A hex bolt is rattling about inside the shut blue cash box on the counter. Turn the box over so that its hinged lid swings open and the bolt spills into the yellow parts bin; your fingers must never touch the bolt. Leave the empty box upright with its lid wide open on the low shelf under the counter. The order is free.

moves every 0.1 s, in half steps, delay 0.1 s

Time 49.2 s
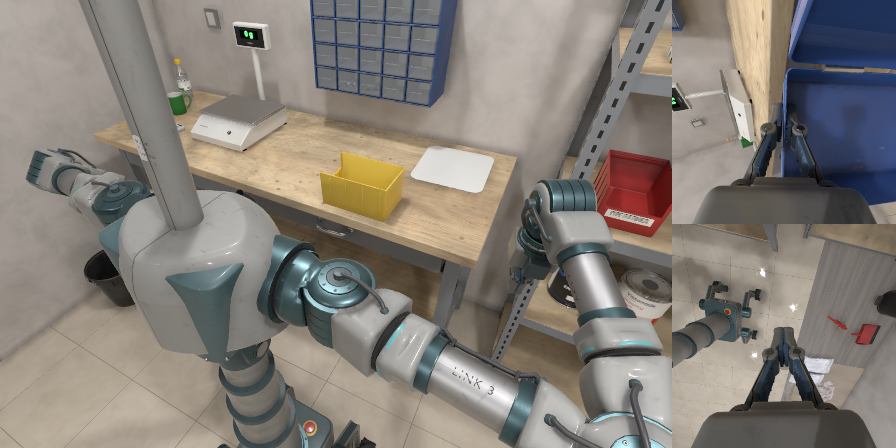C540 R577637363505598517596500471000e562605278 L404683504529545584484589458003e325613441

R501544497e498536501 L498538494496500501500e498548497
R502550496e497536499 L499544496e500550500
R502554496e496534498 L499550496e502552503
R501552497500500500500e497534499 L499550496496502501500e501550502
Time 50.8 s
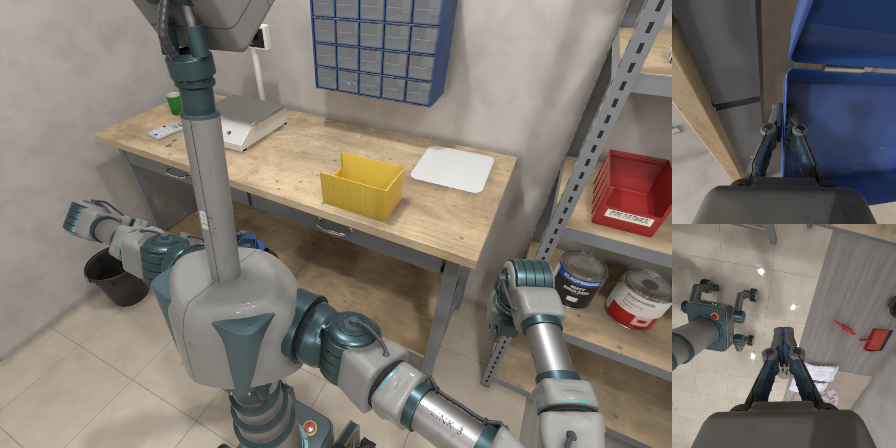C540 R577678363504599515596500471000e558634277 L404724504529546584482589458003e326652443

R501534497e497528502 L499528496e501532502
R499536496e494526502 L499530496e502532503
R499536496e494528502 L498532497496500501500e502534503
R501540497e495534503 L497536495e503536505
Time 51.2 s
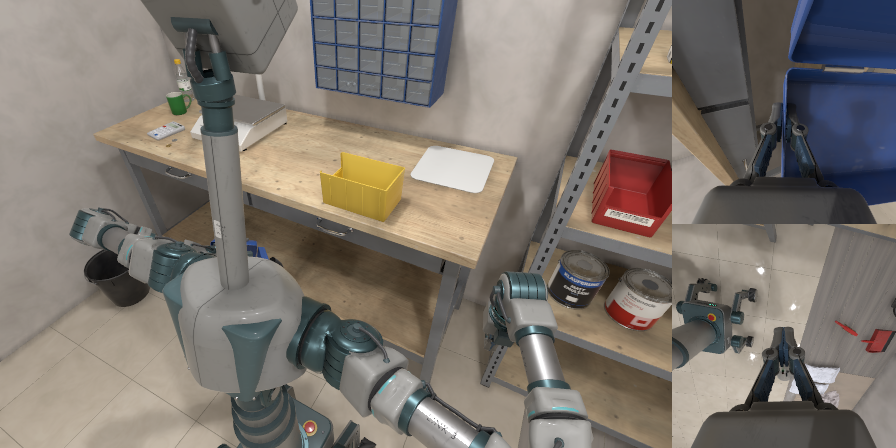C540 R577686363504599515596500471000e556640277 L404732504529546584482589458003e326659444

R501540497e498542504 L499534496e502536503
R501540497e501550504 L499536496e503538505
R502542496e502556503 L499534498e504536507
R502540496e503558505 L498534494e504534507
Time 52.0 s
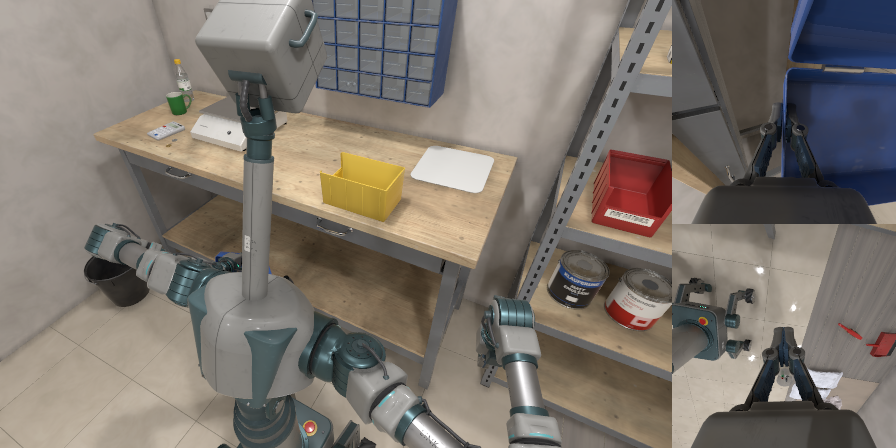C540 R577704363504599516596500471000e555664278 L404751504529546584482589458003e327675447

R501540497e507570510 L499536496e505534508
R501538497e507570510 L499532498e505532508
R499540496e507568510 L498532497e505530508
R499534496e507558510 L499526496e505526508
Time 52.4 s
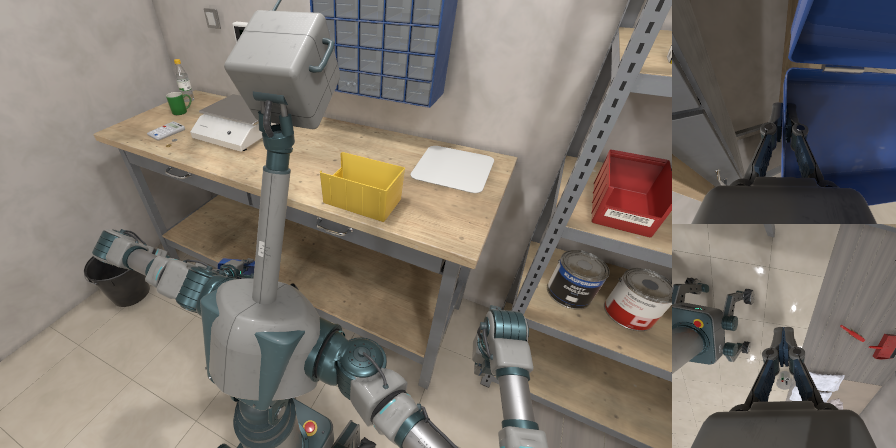C540 R577713363504599515596500471000e555680279 L404760504529546584482589458003e329682449

R501526497e507548510 L499520496e505520508
R501528497e505550511 L498524494e505520508
R501538497e506566513 L499532496e507528510
R501536497e506568513 L501530497e508528512
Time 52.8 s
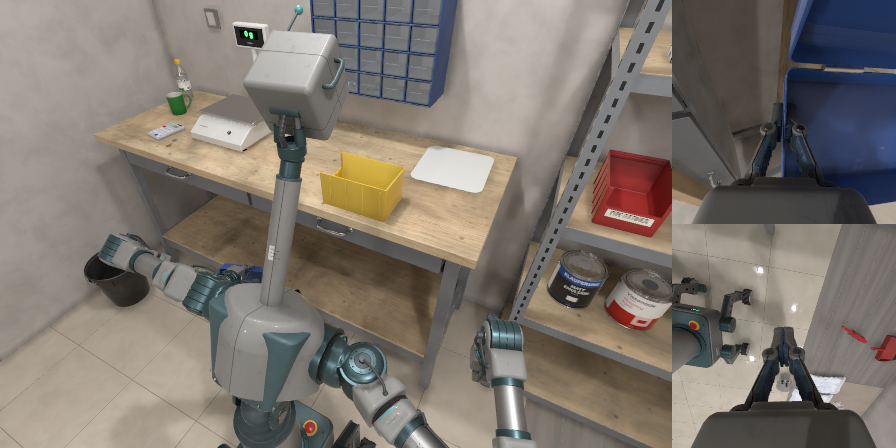C540 R577721363504599515596500471000e556693281 L404768504529546584482589457003e330688451

R499530496e506562513 L499524498e509522511
R499528496e506560513 L497522495e508518509
R501526497502500499500e508560516 L498516497
R501518497e508546512 L501508497497500499500
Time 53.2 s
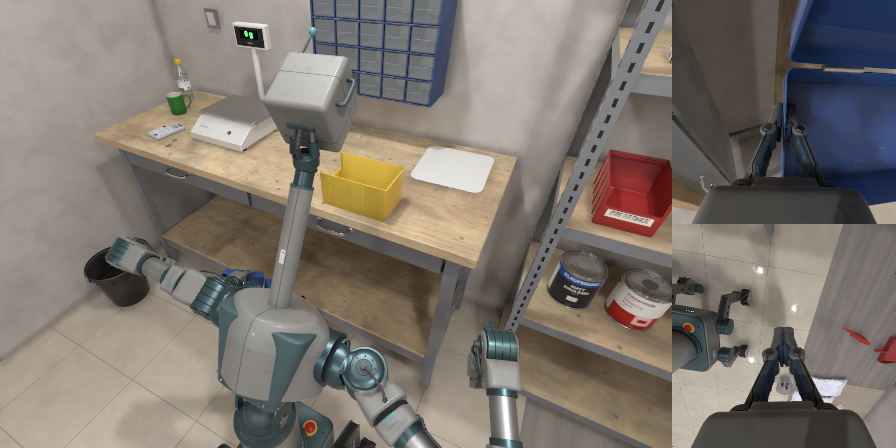C540 R577727363505599516596500471000e556707283 L404774504529546584482589457003e331692453

R499510496e505528508 L499504496e507508507
R499504496e506510506 Le507508510
Re503502505 L498496497496500501500e504498502
Le502498503
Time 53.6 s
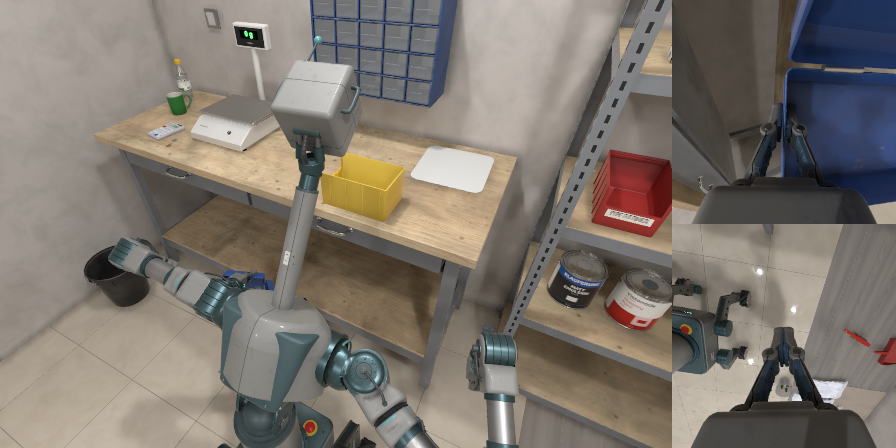C540 R577729362505598517596500471000e556711284 L404775504529545585483589458003e332693454

hold
hold
hold
B505499500
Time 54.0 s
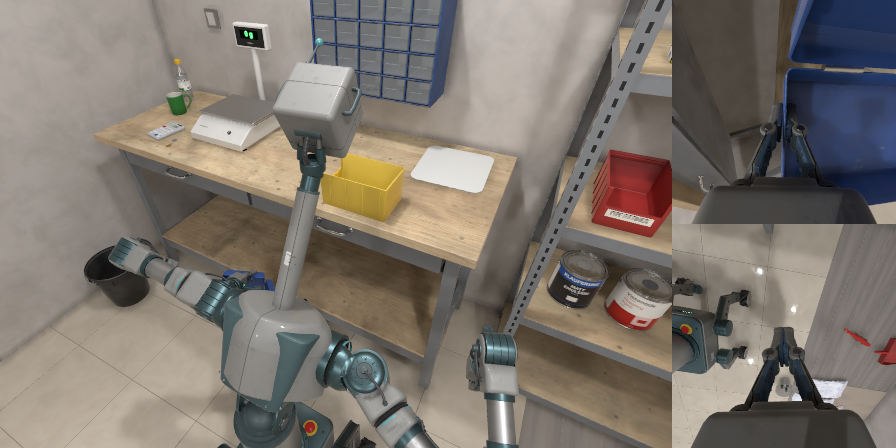C540 R577729363505599516596500471000e556711284 L404775504529545585483589459003e332693454

B518496499
B532493499
B539492499
R503500498 L502492496 B537492499
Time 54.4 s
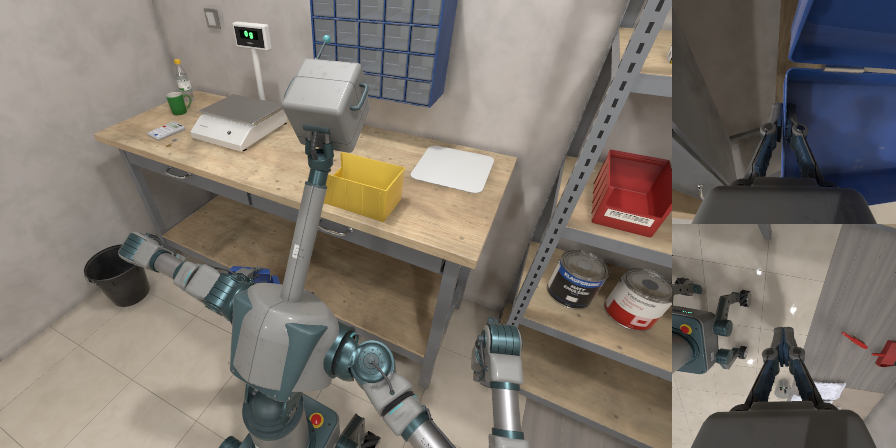C540 R585729372505599516596500471000e564711293 L413775514529545584482589458003e340694463

B525495499
hold
R496494493502500499500
hold
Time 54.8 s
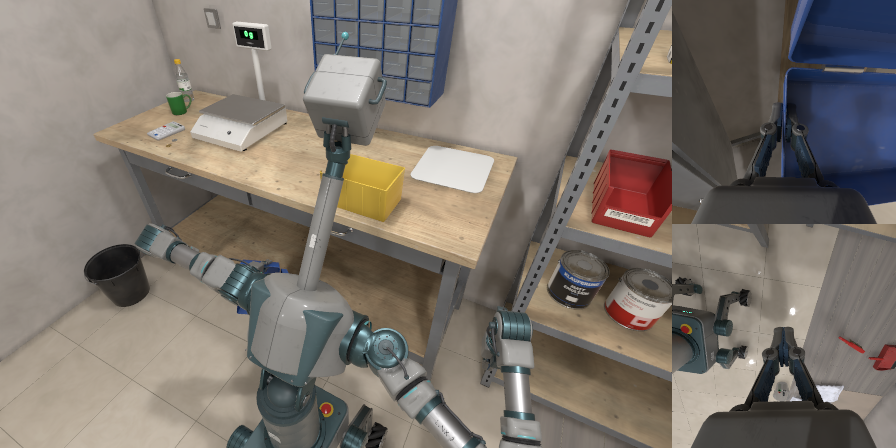C540 R590729375505598517596500470000e568711297 L417774518529545585482589459003e345693468

hold
R500500500
hold
hold
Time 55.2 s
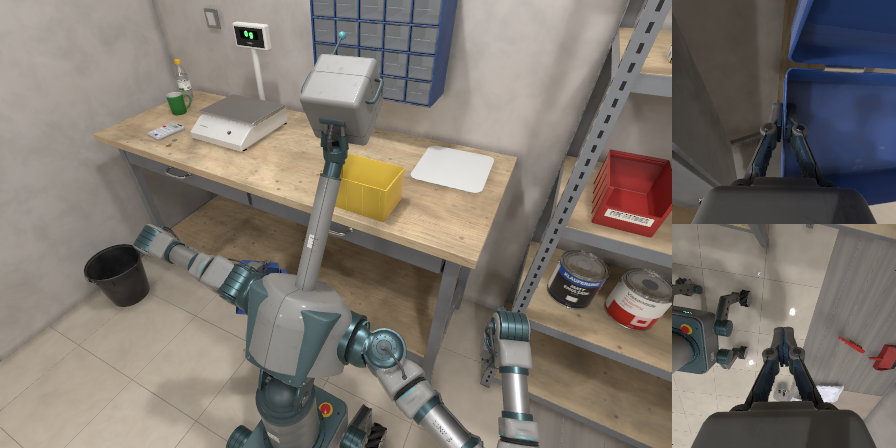C540 R589729376505598516596500470000e568711297 L417775518529545584482589459003e345693468

hold
L542492509494494499500
L583494525494486499500
L602494529495482496500
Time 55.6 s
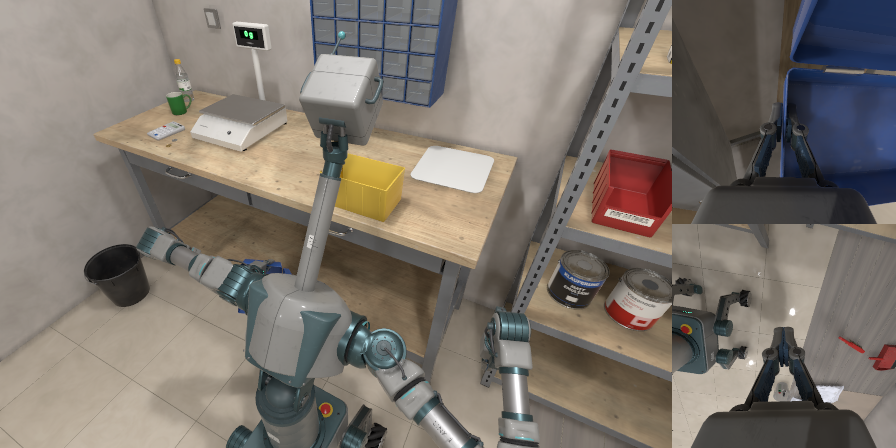C540 R589729376505598516596500470000e568711297 L426775521524546586484589457003e347704473

L601496527495486496500
L601496527495488496500
L601500527494486494500e592612550
L600502525494486494500e602598546
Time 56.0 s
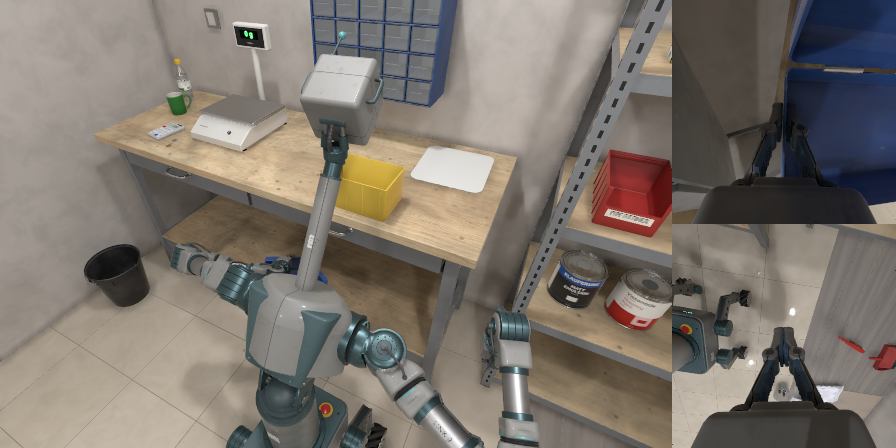C540 R590729376505599516596500470000e568711297 L448777529513547588491588454003e363732484

L599502526494488494500e606582538
L599502526494488494500e611566535
L599504526494486494500e617554529
L599504526494486494500e617544522
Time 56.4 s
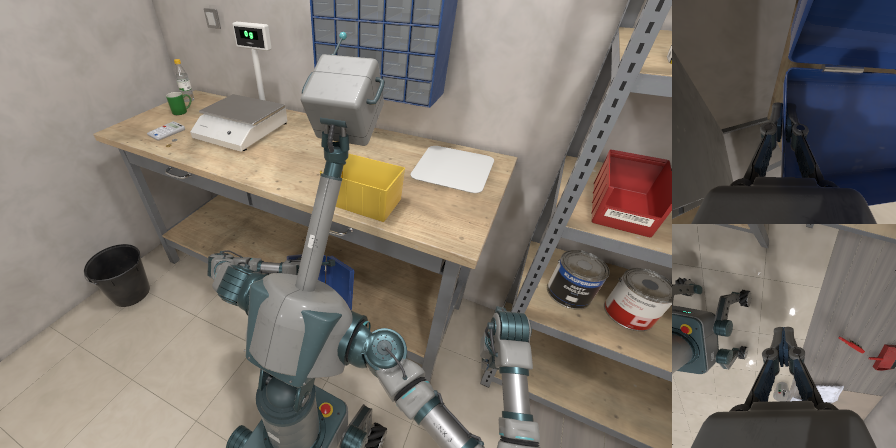C540 R590729376505599516596500470000e568711297 L470779535502547588497588453003e389749491

L599504526494488494500e615534515
L599506526492488495500e616526510
L597506527492488495500e616516505
L594504527494490494500e610508500
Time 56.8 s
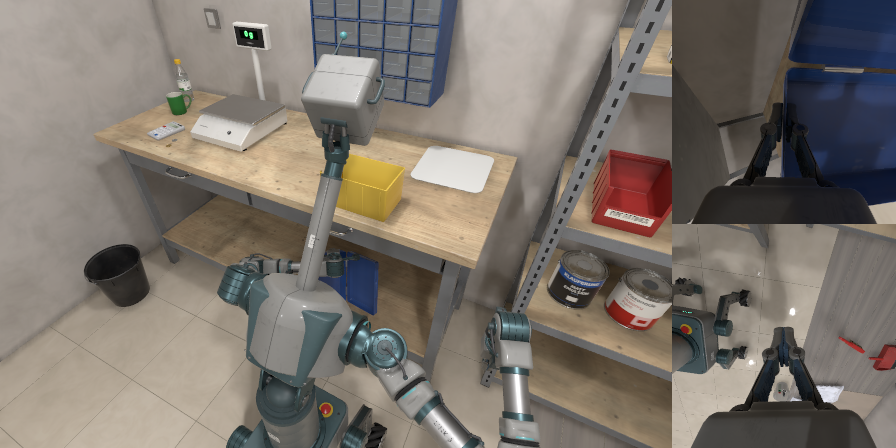C540 R590729376505599516596500470000e568711297 L492783542492548588504588452003e416756494

L591504526494492494500e605500496
L587506524494492494500e603494490
L582508523494492494500e600490485
L563516519492490491500e586490482
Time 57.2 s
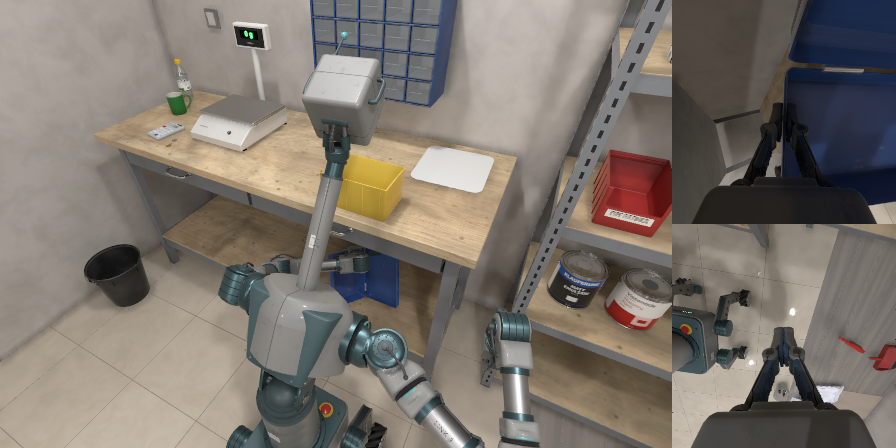C540 R590729376505599516596500470000e568711297 L511786549484548586509588453003e440755491

L536520519490486488500e563490483
L494520523485486484500e516498495
L456518528481488479500e471504507
L434518534480488477500e447508513
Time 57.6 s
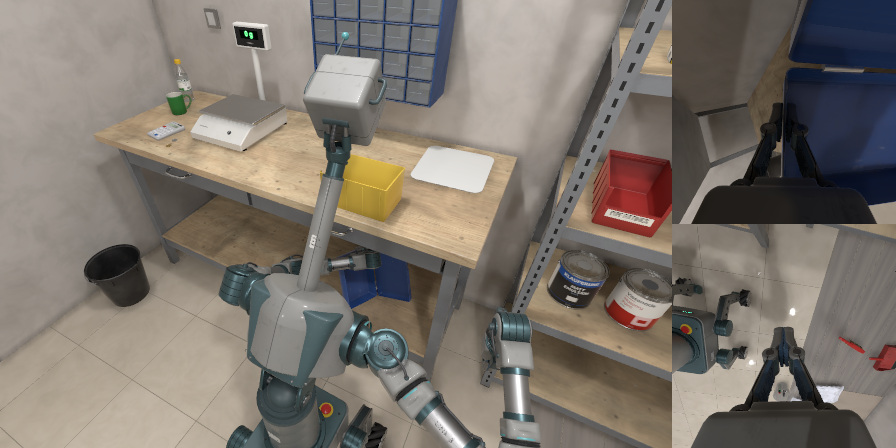C540 R590729376505599517596500471000e568711297 L512792554480557580522582447003e445755490

L429518534482486476500e446508512
L433524529481484474500e448510508
L434526524481482474500e452510503
L435530521482484476500e452510500
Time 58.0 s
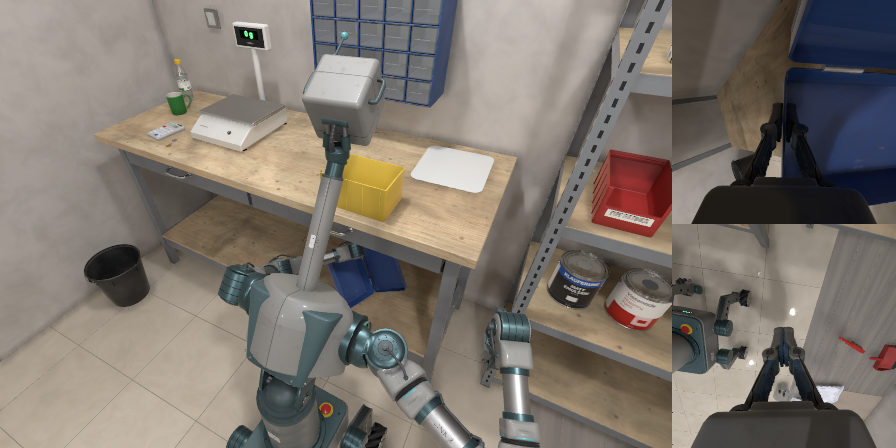C540 R590729376505599517596500470000e568711297 L497799561483571569543568441003e432757492

L435536518484484475500e450510497
L436540516484484475500e451512494
L438542512484484475500e453514490
L441546508484484475500e455514486
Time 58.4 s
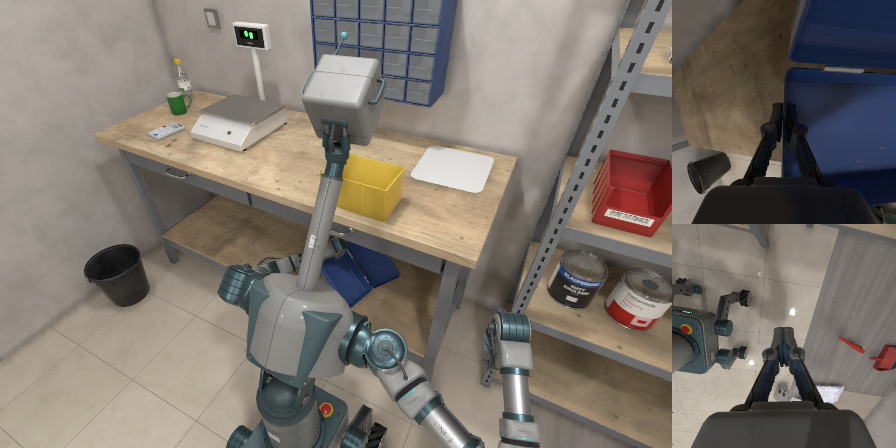C540 R590729376505599517596500470000e568711297 L484809564491582557562549439002e420760490

L444550506485484474500e459512484
L447554503484486472500e460514483
L451556498484486472500e465514483
L457556497485486474500e474512481
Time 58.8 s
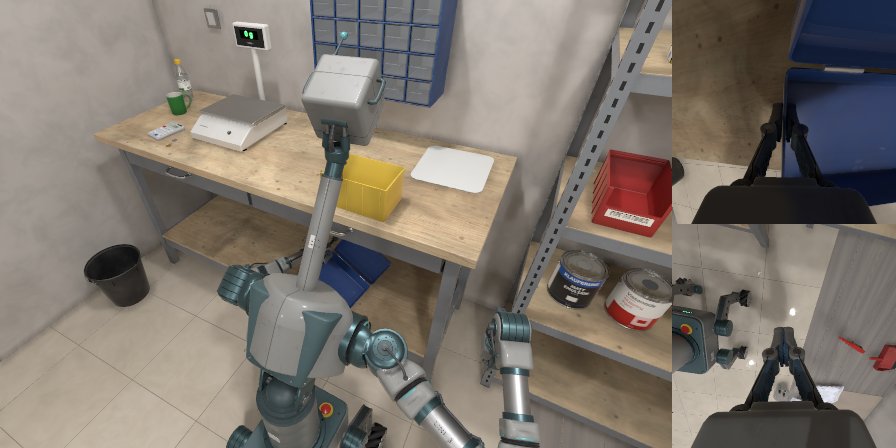C540 R590729376505599517596500470000e568711297 L473822565505589546577526442003e411763487

L465554494486488475500e482512483
L473554491487490477500e487512484
L478552493487492477500e493510486
L484544494490494480500e501506487
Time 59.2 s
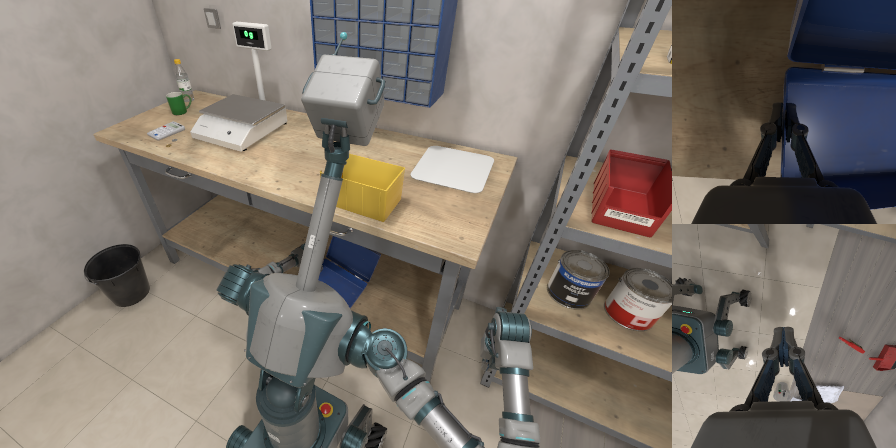C540 R590729376505599517596500470000e568711297 L466835564518591536584504446003e407766483

L487540494491496482500e506504491
L491534494493496486500e508504495
L494526494495498489500e509504496
L498510497e511500498
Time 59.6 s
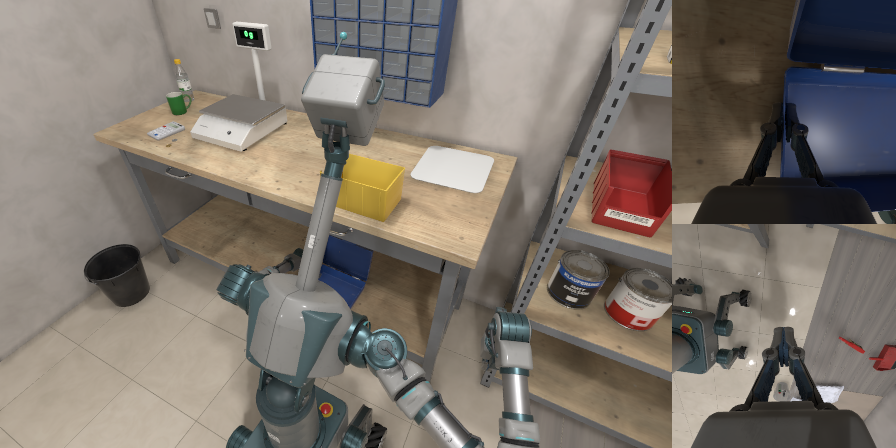C540 R590729376505599516596500470000e568711297 L464844563528591531586491449002e408767482

Le506500498
L499498498500500500500
hold
L499494498496500501500
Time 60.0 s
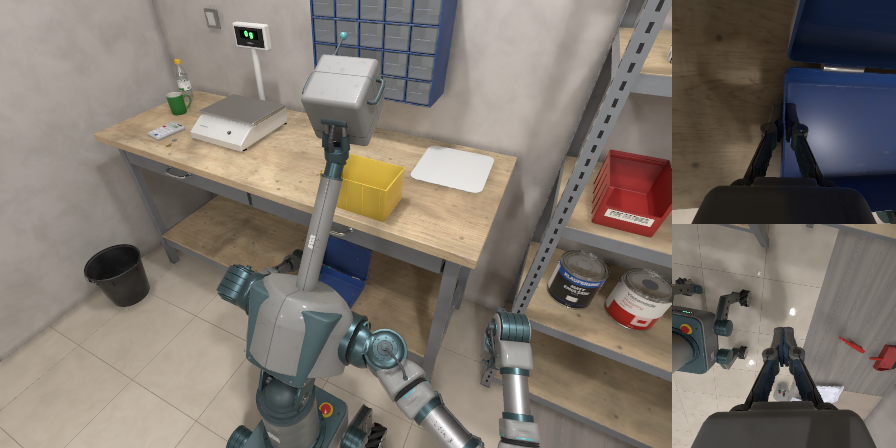C540 R590729376505599517596500470000e568711297 L464844563529591531586490449002e409767482

hold
hold
hold
L499494498496500501500
hold
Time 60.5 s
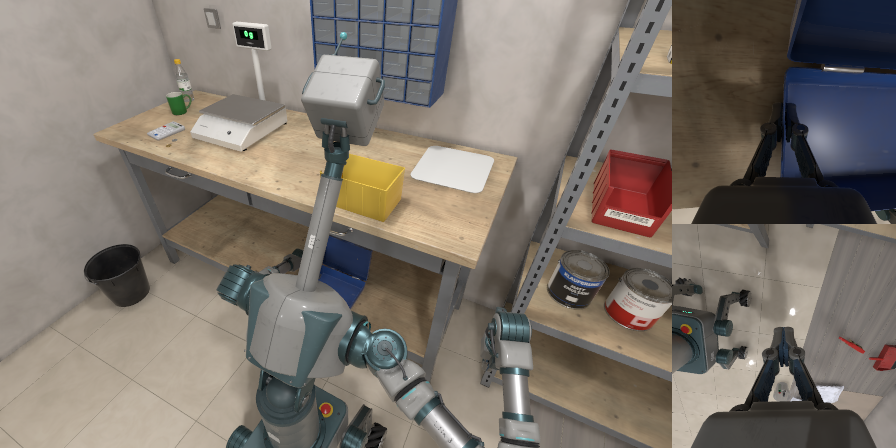C540 R590729376505599517596500470000e568711297 L464844563529591530586490449002e409766483

hold
hold
L499494498499500498524
L499496498503500501500
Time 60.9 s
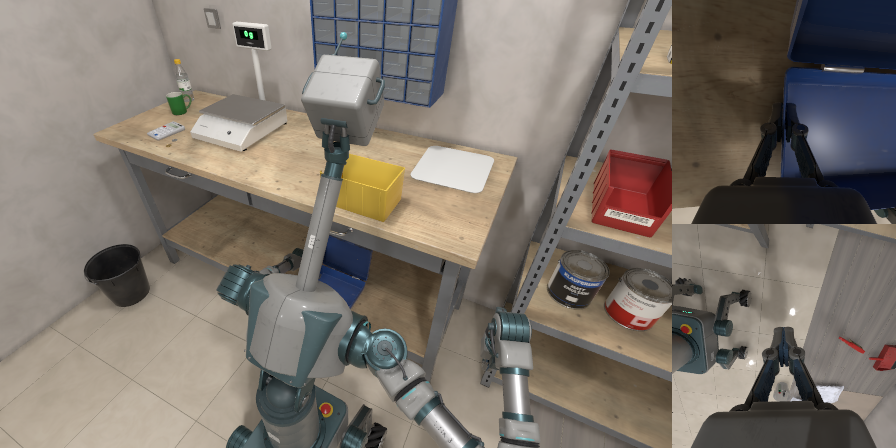C540 R590729376505598517596500470000e568711297 L464844563529591529585489449003e409766483

hold
hold
hold
L495480496506500498500
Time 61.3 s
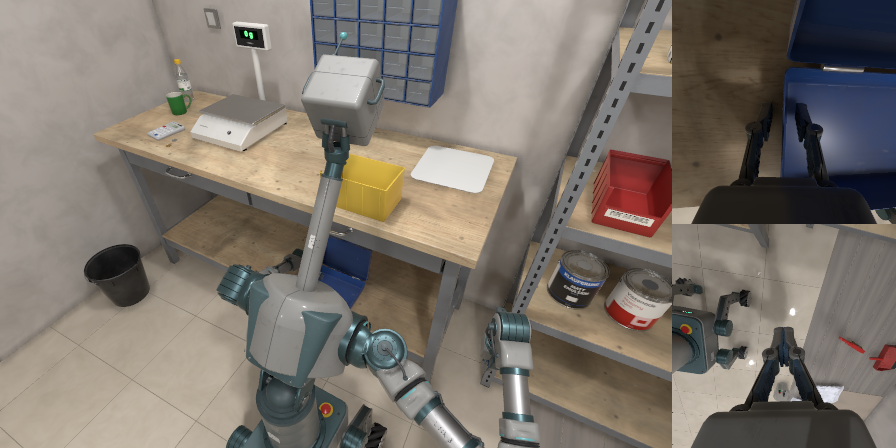C540 R590729376505598517596500470000e568711297 L464844563528591530586490449030e409767483

L488454489
L480436477
L474428471500500500530
L467430460
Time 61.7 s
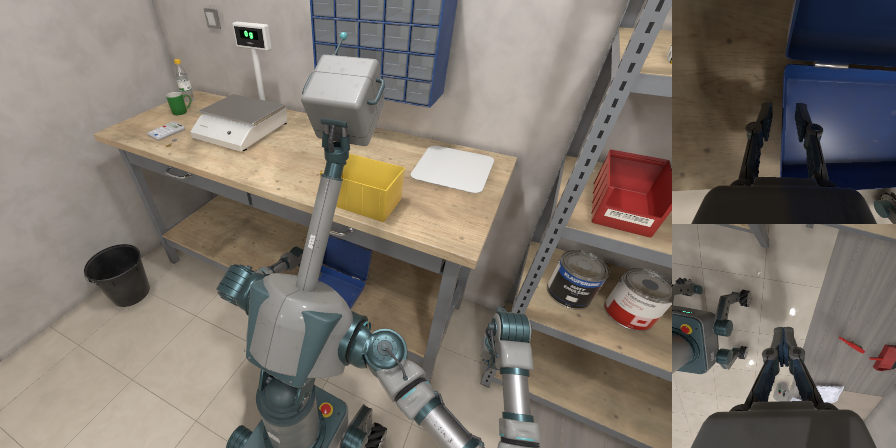C540 R590729376505598517596500470000e568711297 L462834560529590533586491449030e397766479

L462436446
L458444436
L457454430
L455466424
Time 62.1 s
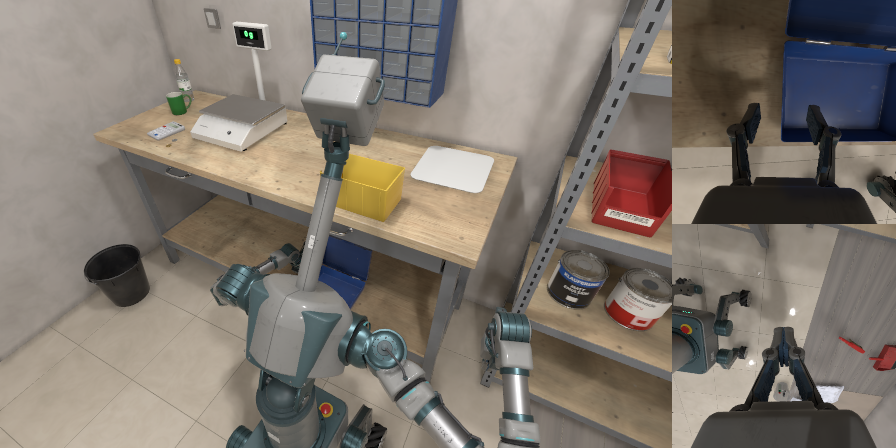C540 R590729376505598517596500470000e568711297 L453821548528590533586492449060e379763472

L455476420500500500500
L467486438
L487494473
L497498495
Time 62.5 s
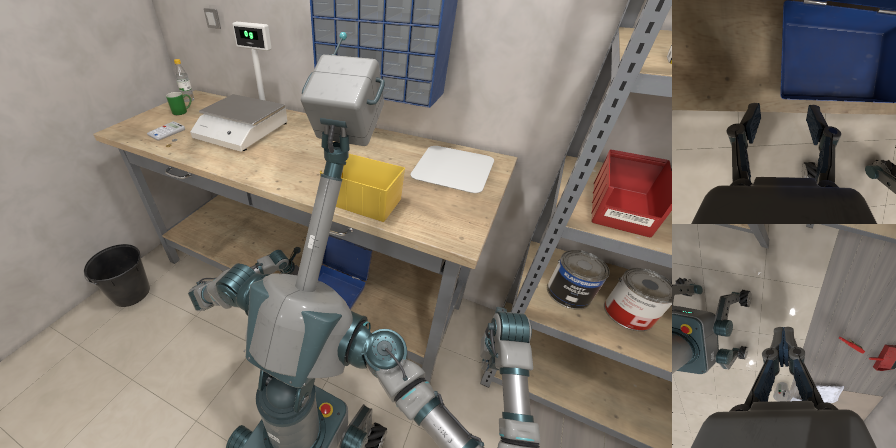C540 R590729375505598517596500470000e568711297 L446817533528590533586492449060e368759465

hold
hold
hold
hold
L499498503
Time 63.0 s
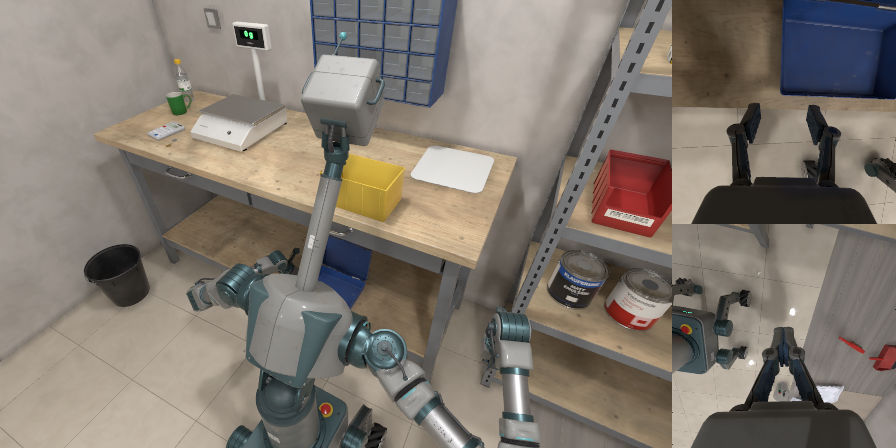C540 R590729376505598517596500470000e568711297 L445817533528590533586492449060e368759465

L499498506
hold
hold
hold
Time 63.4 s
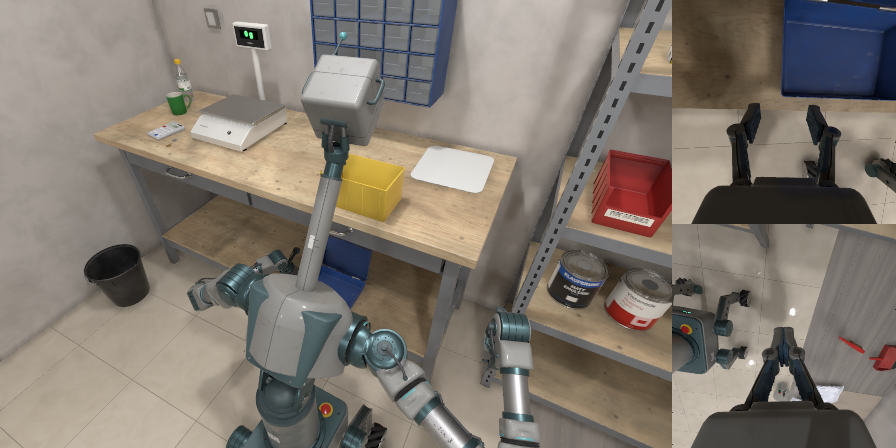C540 R590729376505598517596500470000e568711297 L445817534528590533586492449060e368759466

hold
hold
hold
hold
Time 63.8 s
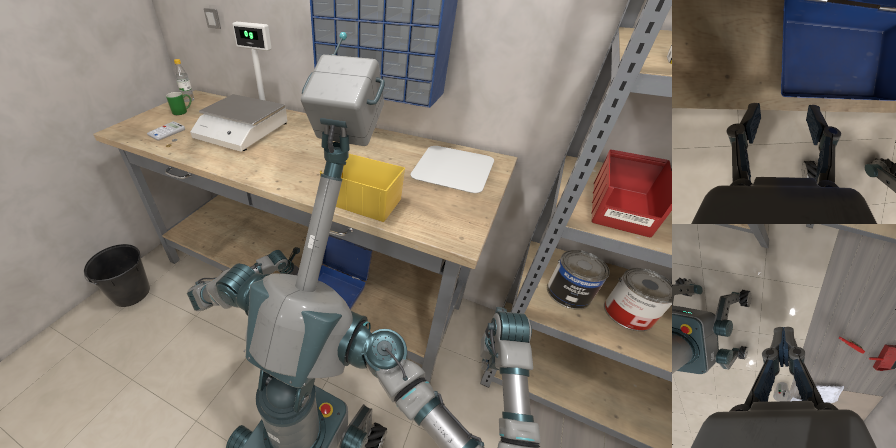C540 R590729376505598517596500470000e568711297 L445817534528590533586492449060e368759466

hold
hold
hold
hold
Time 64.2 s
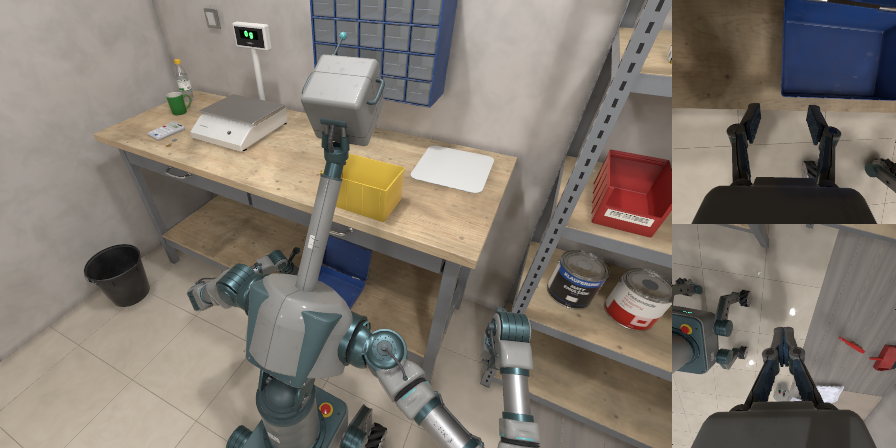C540 R590729376505598517596500470000e568711297 L445817534528590533586492449060e368759466

done
